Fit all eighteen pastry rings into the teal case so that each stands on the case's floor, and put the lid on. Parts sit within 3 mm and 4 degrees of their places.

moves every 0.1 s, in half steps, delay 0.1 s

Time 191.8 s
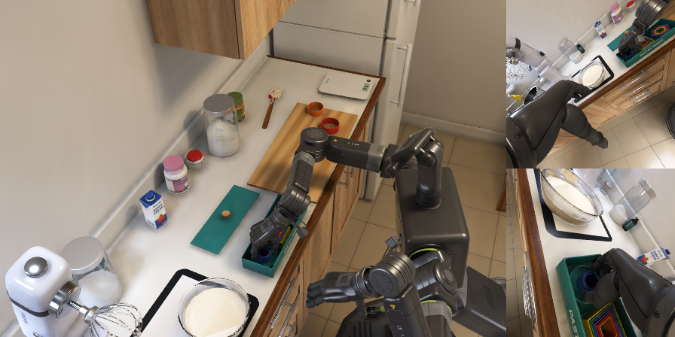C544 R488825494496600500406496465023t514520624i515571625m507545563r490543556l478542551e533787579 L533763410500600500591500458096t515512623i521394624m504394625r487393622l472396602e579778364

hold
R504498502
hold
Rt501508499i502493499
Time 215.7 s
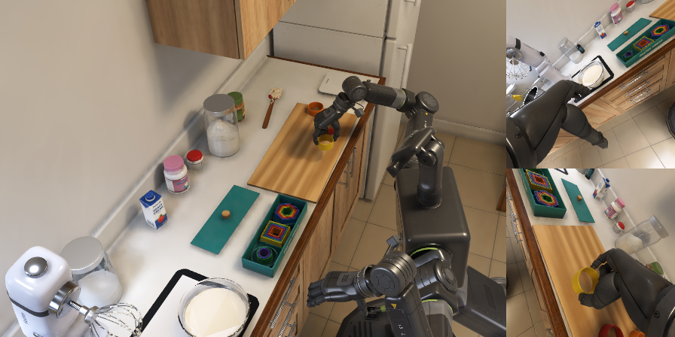C544 R543807601500600501403500476035t515512624i515580625m507545563r490542557l478541551e632792632 L534763410500600500591500458096t515512623i521394624m504394625r487393622l472396602e579778364

R437500380r500502499l500501499
R436500379500496500500
R437500380500496500500
R437498380e348486486
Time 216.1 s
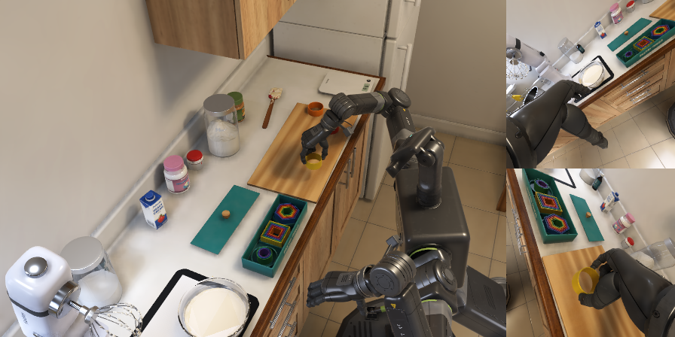C544 R531807576501600501404501473035t515512624i515580625m507545563r490543556l478542550e604789634 L534762410500600500591500458096t515512623i521394624m504394625r487393622l472396602e579778364

R438498379498496501500e349482469
R438498379e352480453
R437500377498496501500e359478440
R438500379500496500500
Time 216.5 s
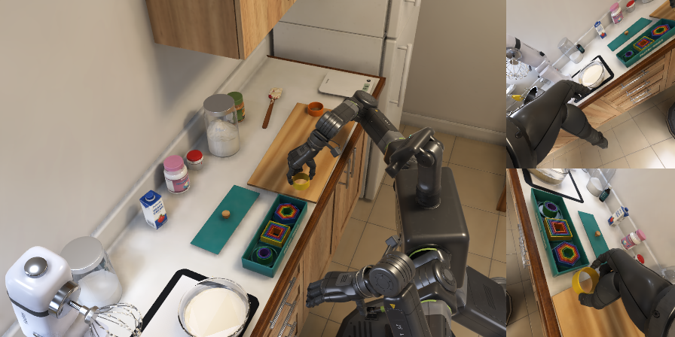C544 R517807551501600500404501471035t515512624i515580625m507545563r490543556l478542550e573785625 L533763410500600500591500458096t515512623i521394624m504394625r487393622l472396602e579778364

R440498380t502515499i501485498
R440498381498496501500
R439498383
R438500382500496503500e414482397
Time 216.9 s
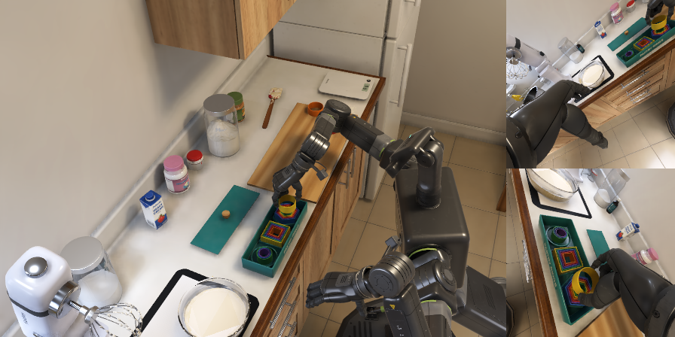C544 R503807523501600500405501468035t516512625i515580625m507545563r490543556l478542550e550782607 L533763410500600500591500458096t515512623i521394624m504394625r487393622l472396602e579778364

R438498382500496503500e427482397
R442502386e437488393
R444510392498496501500e447498395
R455520414e464504418
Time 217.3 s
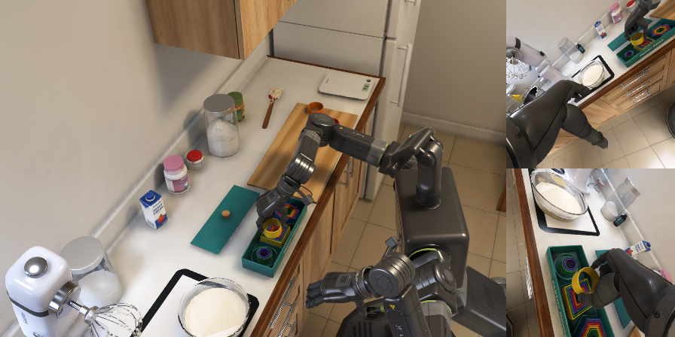C544 R491809499501600500406501466035t516512625i515580625m507545563r490543556l478542550e536780585 L533763410500600500591500458096t515512623i521394624m504394625r487393622l472396602e579778364

R472528445
R485526473
R495516494
R498506501
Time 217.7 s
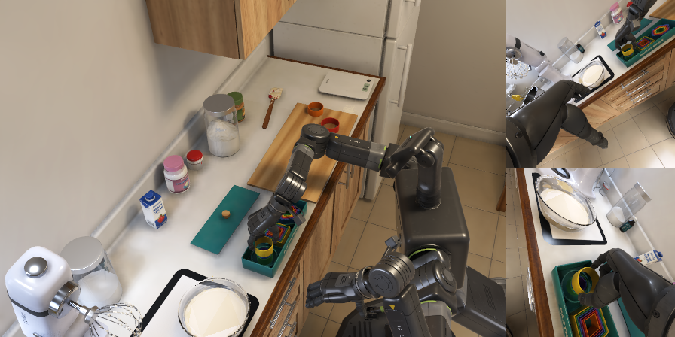C544 R488813494500600500406500466035t516512625i515580625m507545563r490543556l478542550e533782577 L533763410500600500591500458096t515512623i521394624m504394625r487393622l472396602e579778364

hold
hold
hold
hold
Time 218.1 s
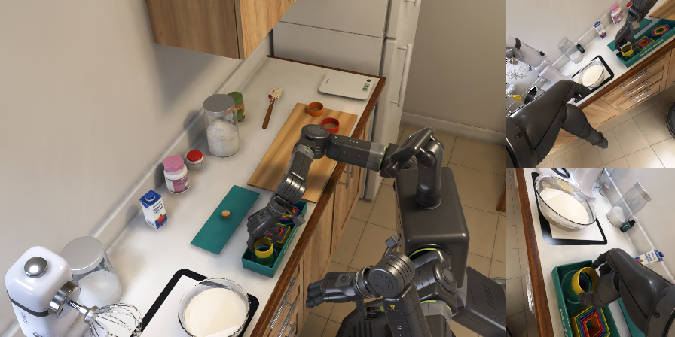C544 R488814494500600500406500466035t516512625i515580625m507545563r490543556l478542550e533782577 L533763410500600500591500458096t515512623i521394624m504394625r487393622l472396602e579778364

hold
hold
R505498503
R507496505
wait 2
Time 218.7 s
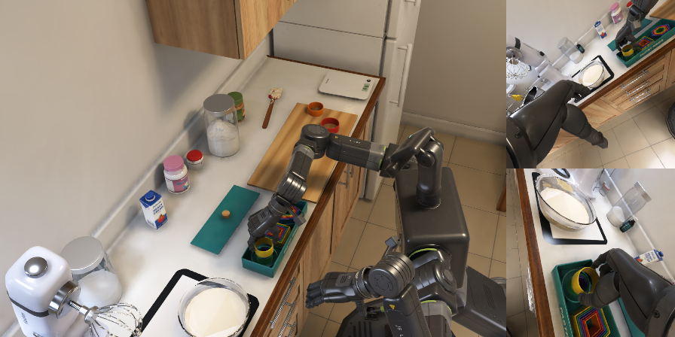C544 R488814494500600500406500466035t516512625i515580625m507545563r490543556l478542550e533782578 L533763410500600500591500458096t515512623i521394624m504394625r487393622l472396602e579778364

hold
Rt500515498
R501502502
R501506502
R501510502
R501510502
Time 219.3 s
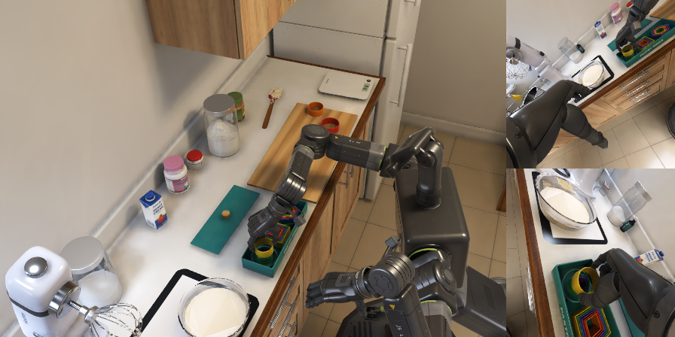C544 R488815494500600500406500466035t516512624i515580625m507545563r490543556l478542550e533783578 L533763410500600500591500458096t515512623i521394624m504394625r487393622l472396602e579778364

R503510503
R503510503
R503510503
R501510502
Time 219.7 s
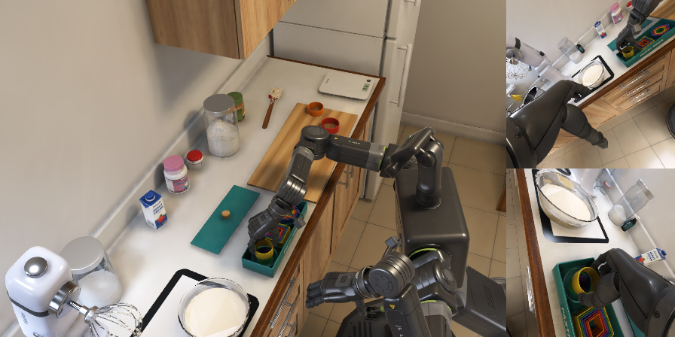C544 R488818494500600500406500466035t516512624i515580625m507545563r490543556l478542550e533784578 L533763410500600500591500458096t515512623i521394624m504394625r487393622l472396602e579778364

R501510502
R501510502
R503510503
R503508503
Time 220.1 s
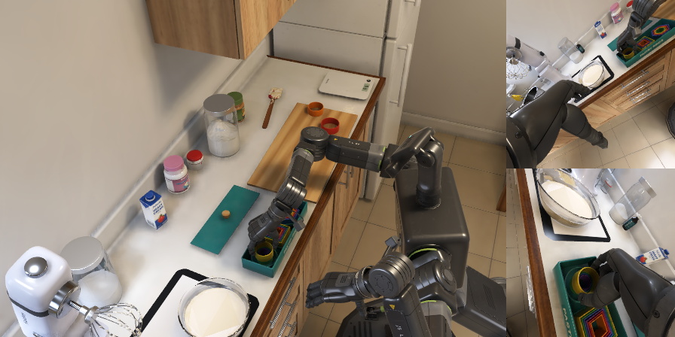C544 R488820494500600500406500466035t516512624i515580625m507545563r490543556l478542550e533786579 L533763410500600500591500458096t515512623i521394624m504394625r487393622l472396602e579778364

R503508500
R503510500
R501510502
R503510503
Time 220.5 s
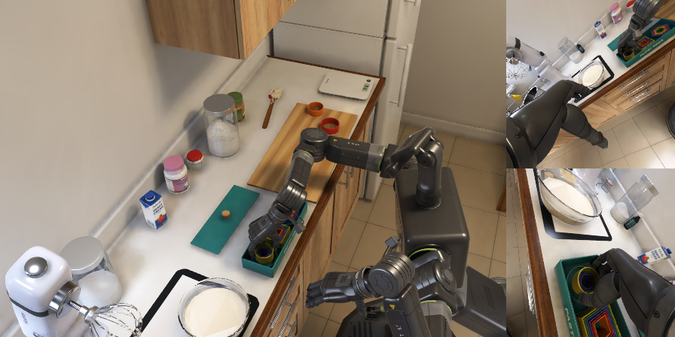C544 R488823494500600500406500466035t516512624i515580625m507545563r490543556l478542550e533787579 L533763410500600500591500457096t515512623i521394624m504394625r487393622l472396602e579778364

R503510503
R501510502
hold
hold
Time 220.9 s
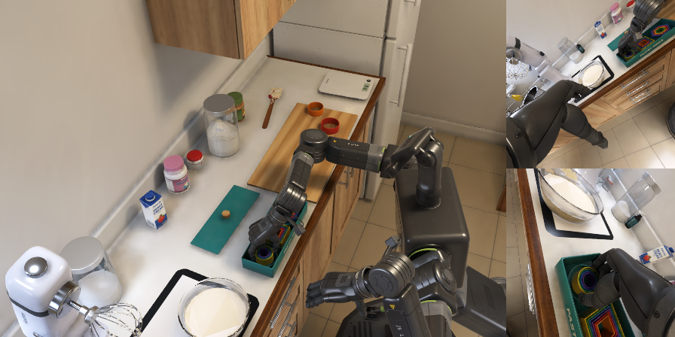C544 R488825494500600500406500466035t516512624i515580625m507545563r490543556l478542550e533788579 L533763410500600500591500458096t515512623i521394624m504394625r487393622l472396602e579778364

hold
R503498503t500508499i501492499
Rt500501500i500499500
Rt500499500i500501500
Rt500499500i500502500
Rt500498500i500502500
Rt500498500i500502500
Rt500493500i500507500m500499504r500499502l500499501
Rt500490500i500511500m500498507r500498506l501498505
Ri500510500m500498507r500498504l500498504
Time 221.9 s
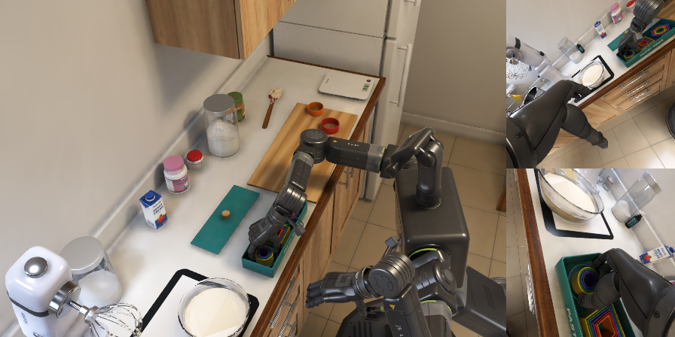C544 R488825494500600500406500466044t515506624i515586625m507544565r490543557l478541551e533788579 L533763410500600500591500458096t515512623i521394624m504394625r487393622l472396602e579778364

Rm500500506r500497504l501499506
Rm500501505r500498504
Rl501500504
R503494500l500500502
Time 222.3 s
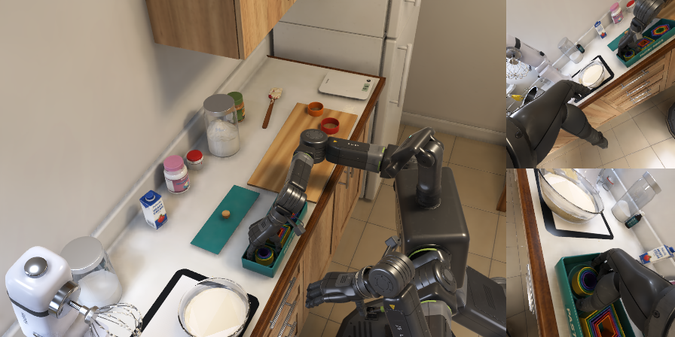C544 R488825494500600500406500466054t515499624i515594625m507544573r490539564l479539558e533788579 L533763410500600500591500458096t515512623i521394624m504394625r487393622l472396602e579778364

R503488500r500500502
R501474502
R503452503r500501501
R503434510r500501501e504460502
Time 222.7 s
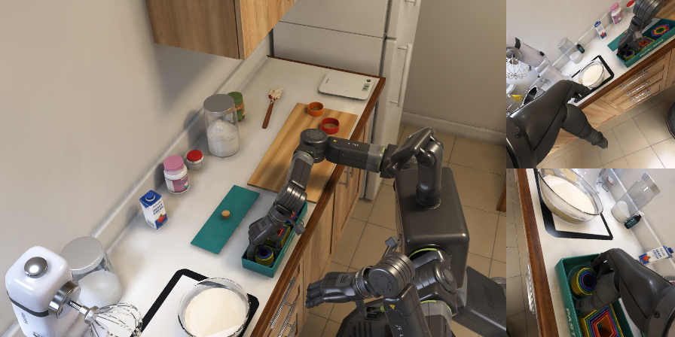C544 R488822494500600500406500466055t515499624i515594625m507544574r490539565l478539559e533786579 L533763410500600500591500458096t515512623i521394624m504394625r487393622l472396602e579778364

R511426525500502500500
R517436551500506500500
R526456583500510500500
R533478609500512500500
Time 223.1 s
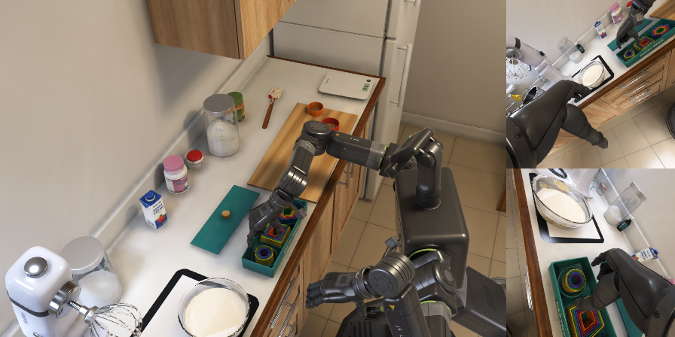C544 R490808501500600500405500468055t515499624i515594625m507544574r490540566l478539559e537780586 L533763410500600500591500458096t515512623i521394624m504394625r487393622l472396602e579778364

R537492623500514500500
R540498626502514499500e563506598
R541500628502516499500e573508598
R541498628502516499500e581508591
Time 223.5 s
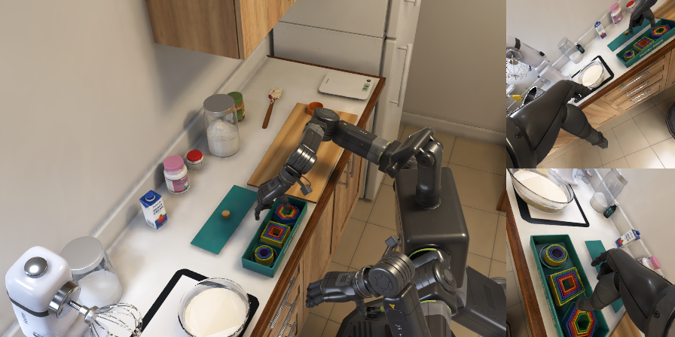C544 R498807529499600500402499479055t515499624i515594625m507544574r490540566l478539559e549781606 L533763410500600500591500457096t515512623i521394624m504394625r487393622l472396602e579778364

R540500626500516497500e587514586
R540498626499514498500e595512577
R540498629500514500500
R540498629502516499500
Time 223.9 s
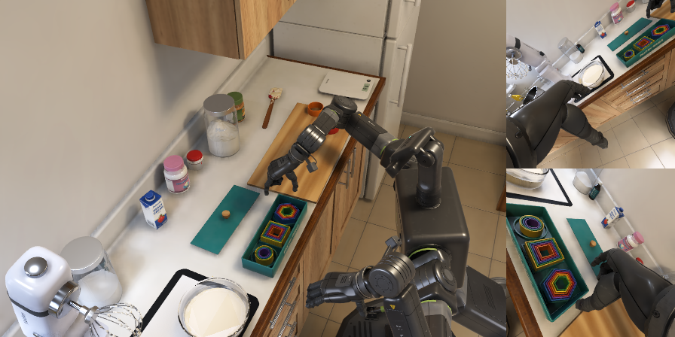C544 R505807552500600500401500489055t515499624i515594625m507544574r490540566l478539559e569784623 L533763410500600500591500458096t515512623i521394624m504394625r487393622l472396602e579778364

R538498628502516499500
R537498626502514499500
R540498626500514500500
R539500625500516500500
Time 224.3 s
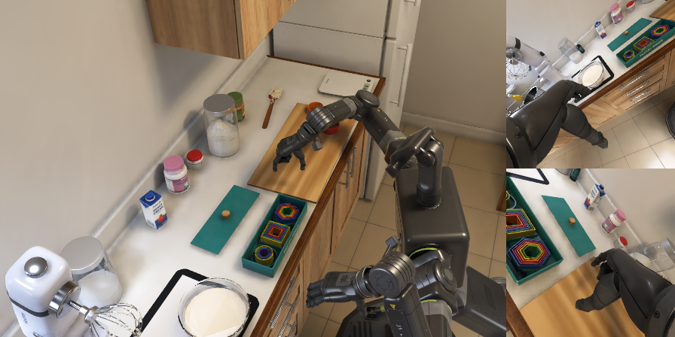C544 R513807578500600500400500499055t515499624i515594625m507544574r490540566l478539559e592788632 L533763410500600500591500457096t515512623i521394624m504394625r487393622l472396602e579778364

R537498626500516500500
R538498628502516499500
R538498628502516499500
R537500626500516500500
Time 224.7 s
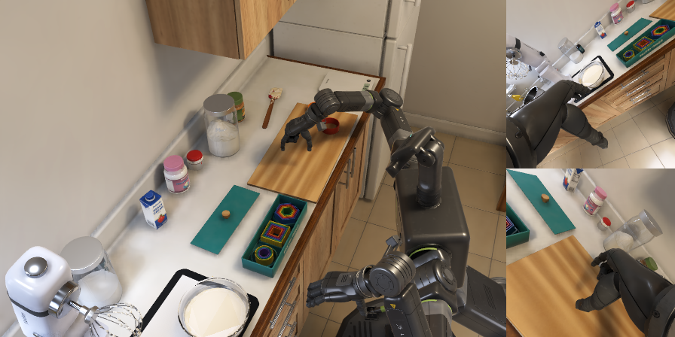C544 R521807604500600500401500511055t515499624i515594625m507544574r490540566l478539559e612790635 L533763410500600500591500458096t515512623i521394624m504394625r487393622l472396602e579778364

R537500626500514500500
R537498626502514499500e557506496
R537498626502516499500e543510495
R537498626500516500500
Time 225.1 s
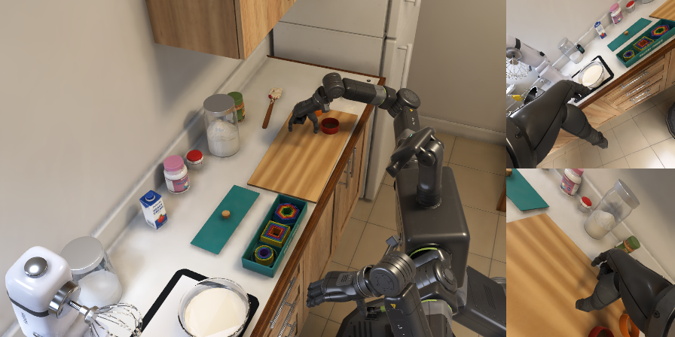C544 R530807634500600500403500523055t515499624i515594625m507544574r490540566l478539559e624791633 L534763410500600500591500458096t515512623i521394624m504394625r487393622l472396602e579778364

R537498623501516502500
R537500626503516500500
R537502626502516499500
R535506620502514499500
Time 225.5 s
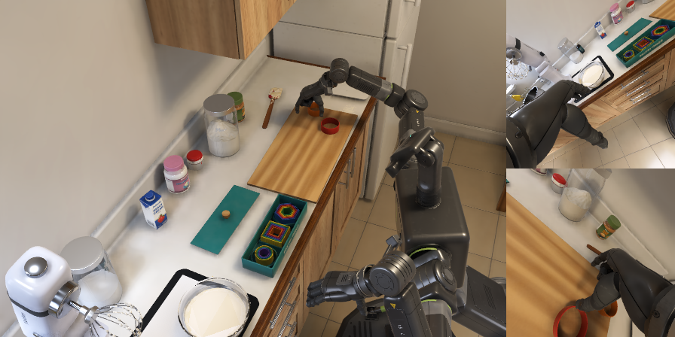C544 R538807660500600499406500533055t515499624i515594625m507544574r490540566l478539559e628792633 L534762410500600500591500457096t515512623i521394624m504394625r487393622l472396602e579778364

R532516615503514500500
R527526596503512500500
R519532565500508500500
R509528535500506500500
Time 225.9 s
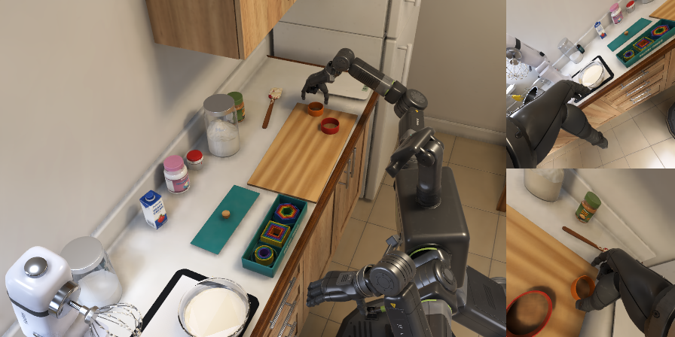C544 R544811679500600500408500540055t515499624i515594625m507544574r490540566l478539559e627791633 L534762411500600500591500457096t515512623i521394624m504394625r487393622l472396602e579778364

R502518511
R500508500
hold
hold
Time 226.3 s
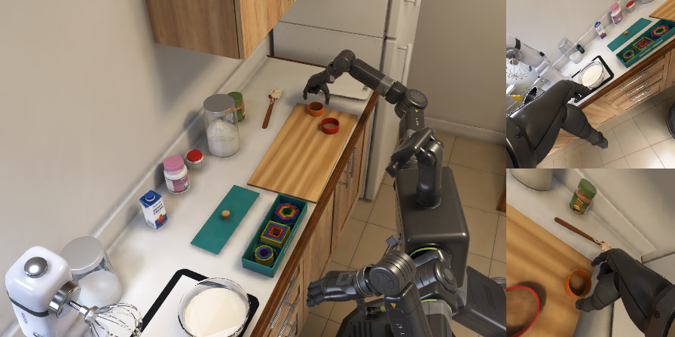C544 R545815682500600500409500542055t515499624i515594625m507544574r490540566l478539559e628791633 L534762410500600500591500458096t515512623i521394624m504394625r487393622l472396602e579778364

hold
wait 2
R496498495
R495498494
hold
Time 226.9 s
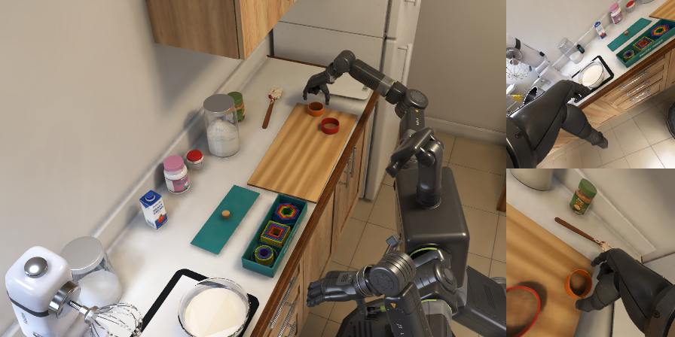C544 R545815681500600500409500542055t515499624i515594625m507544574r490540566l478539559e628791633 L534762410500600500591500458096t515512623i521394624m504394625r487393622l472396602e579778364

hold
hold
R499506498e503508500
R497514497
R497522497
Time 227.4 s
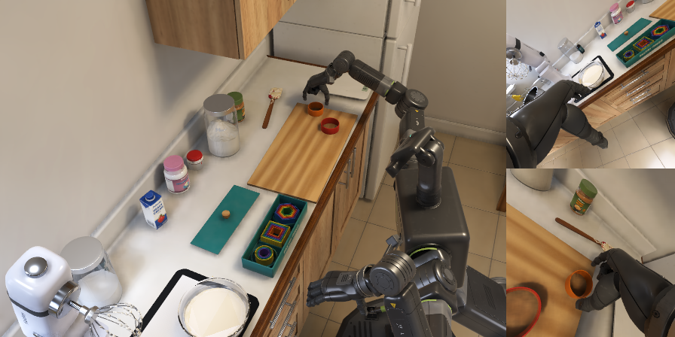C544 R544816681500600500409500542055t515499624i515594625m507544574r490540566l478539559e628792633 L534762410500600500591500457096t515512623i521394624m504394625r487393622l472396602e580778363

R499528498
R499528498
R499526498
R500520497
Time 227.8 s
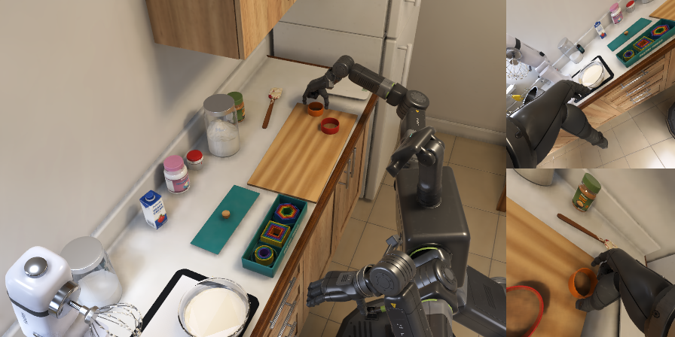C544 R544821681500600500409500542055t515499624i515594625m507544574r490540566l478539559e630792632 L534762410500600500591500458096t515512623i521394624m504394625r487393622l472396602e580778363

R499512498
hold
hold
hold
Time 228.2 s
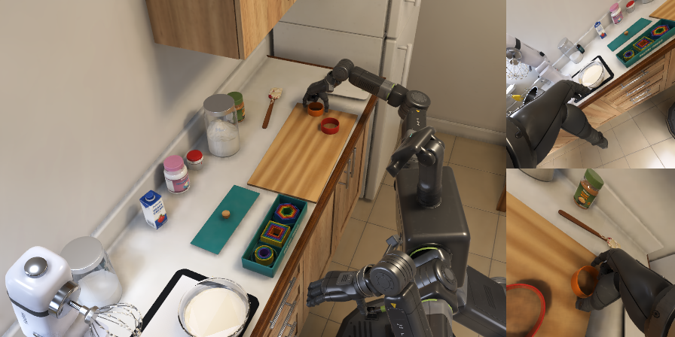C544 R544824681500600500409500542055t515499624i515594625m507544574r490540566l478539559e631792632 L534762410500600500591500458096t515512623i521394624m504394625r487393622l472396602e580778363

Rt500506500i500494500
Rt500511500i500488500
Rt499512500i500488500
Rt499503500i500497500
Rt500507500i501493500m500500499r500500498l501500499
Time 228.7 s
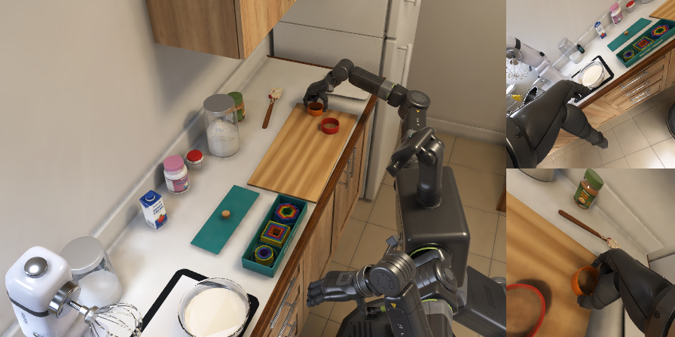C544 R544824681500600500409500542042t515507624i515585625m507544574r490540566l478539559e631792632 L534762410500600500591500458096t515512623i521394624m504394625r487393622l472396602e580778363

Rt501513500i501488500m500500497r500500497l501500497
R499494498t501515499i501486499
R499488498t501515499i501485499m500500497r500500497
R499472498m500500497r500500497l500500498
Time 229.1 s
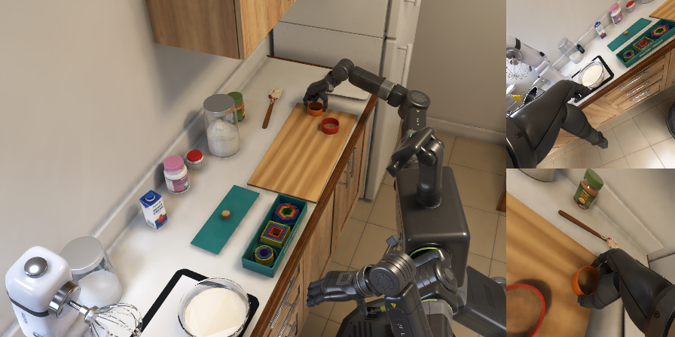C544 R544823681500600500409500542040t515509625i515584625m507544571r490540563l479540556e630792632 L534762410500600500591500458096t515512623i521394624m504394625r487393622l472396602e580778363

R499450498m500500497l500500498
R497434490502498499500m500500497r500500497l500501498
R492432475502496499500
R484442448500494500500m500500497r500501497l500501498
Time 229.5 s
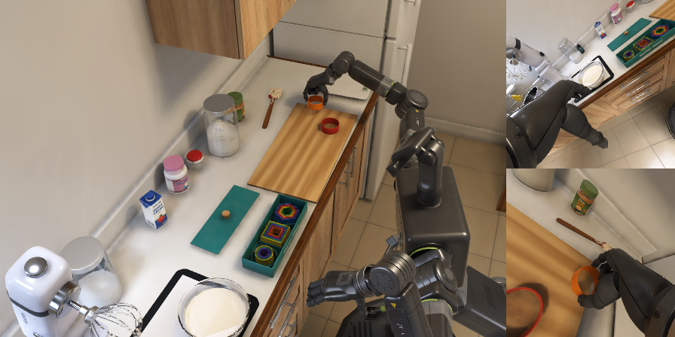C544 R544812679500600500409500541040t515509625i515584625m507544567r490540560l479540554e627791633 L534762411500600500591500458096t515512623i521394624m504394625r487393622l472396602e580778363

R475464419500490500500
R466482392500488500500
R464494378499486498500m500501497r499501498l500501498
R463498374499484498500e494506502
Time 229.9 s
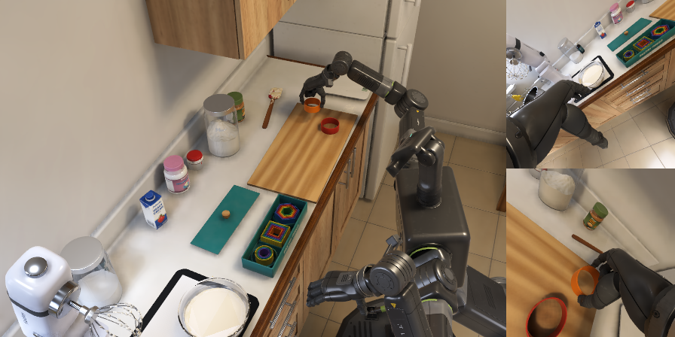C544 R537807656500600501405500532041t515509625i515584625m507545564r490541557l478541552e628791633 L534762410500600500591500458096t515512623i521394624m504394625r487393622l472396602e580778363

R462500372500484500500
R459500372498484501500r500502499
R460500374497484500500
R460498374499484498500
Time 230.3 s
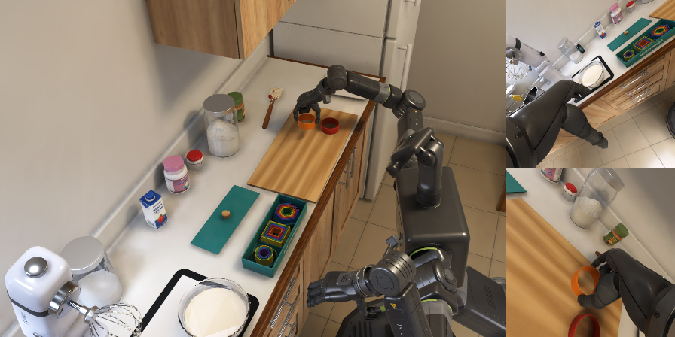C544 R529807630500600500402500521041t515509625i515584625m507545562r490543556l478542551e624791634 L534762410500600500591500458096t515512623i521394624m504394625r487393622l472396602e579778364

R460498371499484498500
R462498372500484500500
R462500372498484501500
R460500374498486501500
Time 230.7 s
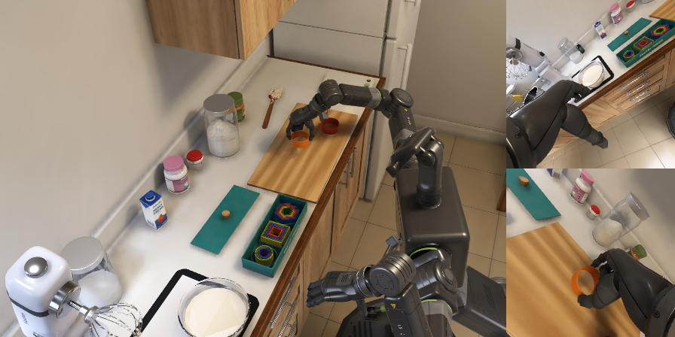C544 R522807607500600501401500512041t515509625i515584625m507545562r490543556l478542551e611790635 L533763410500600500591500458096t515512623i521394624m504394625r487393622l472396602e579778364

R462498372499486498500
R463498374499484498500e399484487
R461500375498484501500
R461498375498484501500
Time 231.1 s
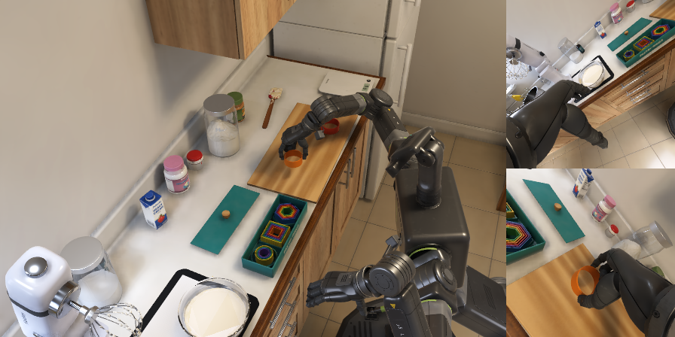C544 R513807577500600500400500500041t515509625i515584625m507545562r490543556l478542551e591788632 L533763410500600500591500458096t515512623i521394624m504394625r487393622l472396602e579778364

R463500371500484500500
R463498374500484500500
R463500374500484500500e394480441
R463500377498486501500t502515499
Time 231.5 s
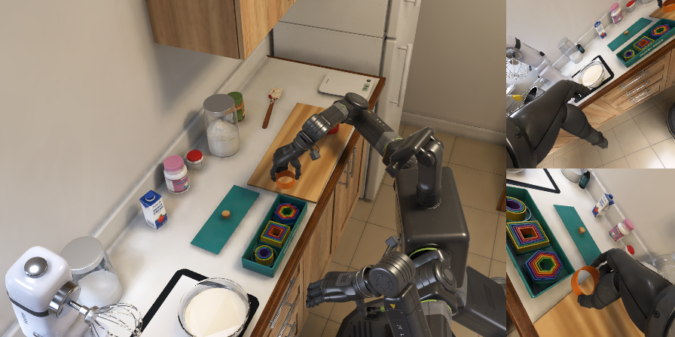C544 R505807551501600501401501488041t515509625i515584625m507545562r490543556l478542551e567785622 L533763410500600500591500458096t515512623i521394624m504394625r487393622l472396602e579778364

R463498374498486501500
R463498374498484501500
R463498374498484501500e418484410
R464498375498484501500e426484405
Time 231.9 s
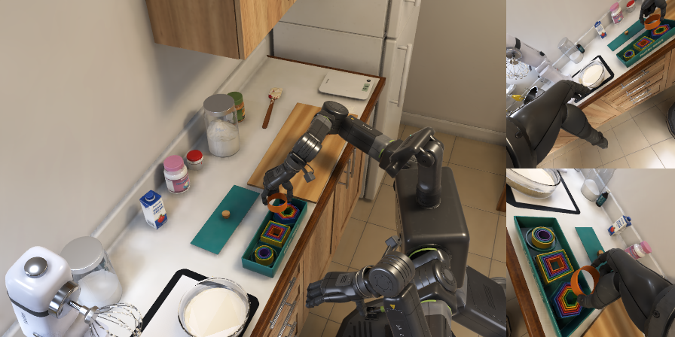C544 R498807528501600500402501479041t516509625i515584625m507545562r490543556l478542551e548782605 L533763410500600500591500458096t515512623i521394624m504394625r487393622l472396602e579778364

R465498377498484501500e435488403
R465504380498486501500e442492399
R467510388498486501500
R474518409498488501500
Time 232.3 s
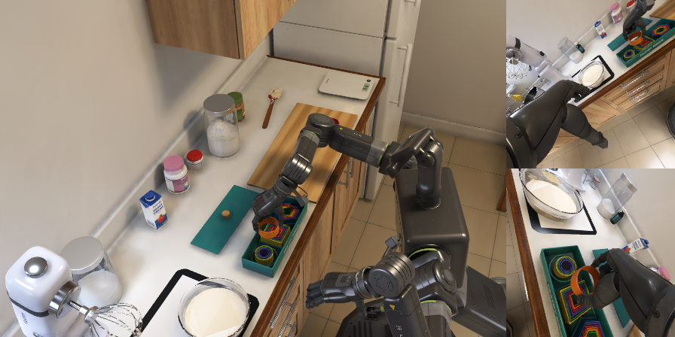C544 R491808502501600500405501469041t516509625i515584625m507545562r490543556l478542551e536780584 L533763410500600500591500458096t515512623i521394624m504394625r487393622l472396602e579778364

R483526441498492501500
R492526470
R498516491
R501508502
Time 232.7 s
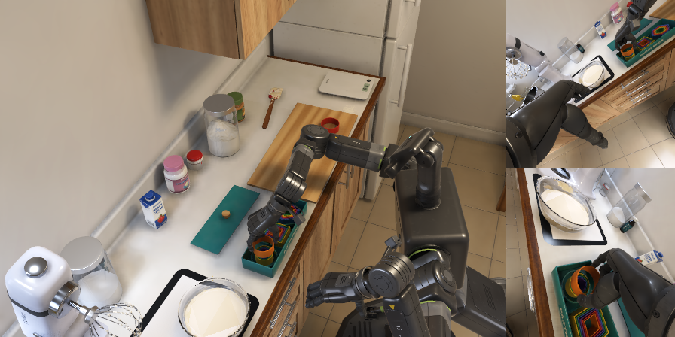C544 R488813494501600500406501465041t516509625i515584625m507545562r490543556l478542551e533782577 L533763410500600500591500458096t515512623i521394624m504394625r487393622l472396602e579778364

hold
hold
hold
Rt500514499
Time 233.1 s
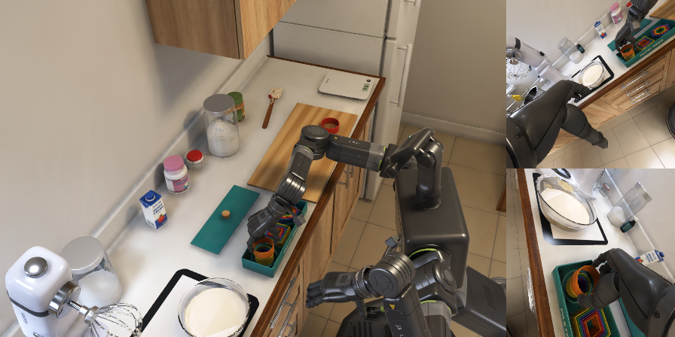C544 R488814494500600500406500465041t516509625i515584625m507545562r490543556l478542551e533783577 L533763410500600500591500458096t515512623i521394624m504394625r487393622l472396602e579778364

hold
R504496505
R505496506
hold
hold
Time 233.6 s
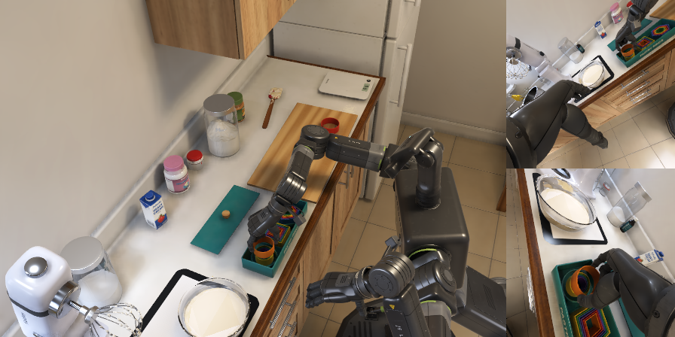C544 R488814494500600500406500465041t516509625i515584625m507545562r490543556l478542551e533783578 L533763410500600500591500458096t515512623i521394624m504394625r487393622l472396602e579778364

hold
R503500500
R503502500501500502500
R503506500
R501508502
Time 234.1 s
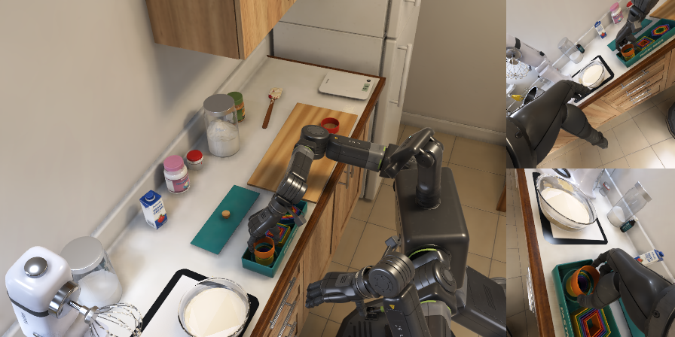C544 R488815494500600500406500465041t516509625i515584625m507545562r490543556l478542551e533783578 L533763410500600500591500458096t515512623i521394624m504394625r487393622l472396602e579778364

R501510502
R501510502
R503510503
R503510503
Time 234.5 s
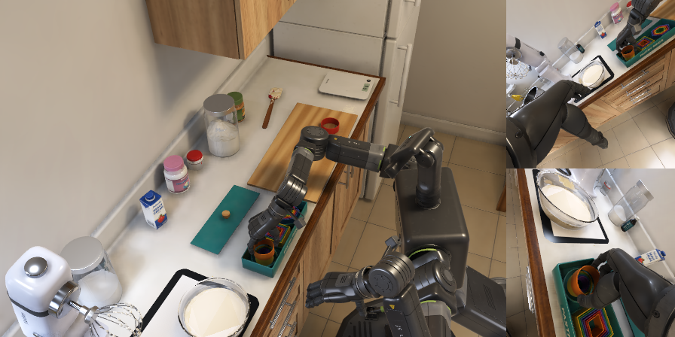C544 R488817494500600500406500465041t516509625i515584625m507545562r490543556l478542551e533784578 L533763410500600500591500458096t515512623i521394624m504394625r487393622l472396602e579778364

R504510502
R503510500
R501510502
R501510502
